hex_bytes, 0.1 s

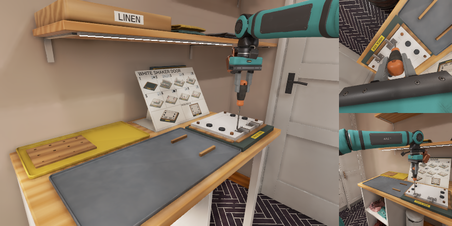R 286 135 756, 0 100 0, -99 0 -16, 31. Base. Camera 352, 0 30 95, 100 -1 0

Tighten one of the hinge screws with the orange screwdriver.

80C7FC826800800800C49800800800
